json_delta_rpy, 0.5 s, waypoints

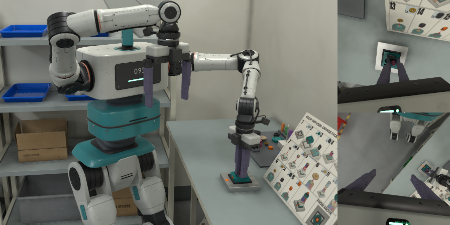R 431 -93 1166, 0 0 -100, 0 100 0, 128. L 468 231 835, -1 0 -100, 98 -19 -1, 21. Base. Camera 1350 -830 1514, -74 60 -31, 62 78 1

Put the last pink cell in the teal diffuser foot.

{"left": {"position": {"x": -6.2, "y": 10.4, "z": 53.5}, "rotation": {"roll": 0.0, "pitch": -0.1, "yaw": -1.0}, "grip": 0.22}}
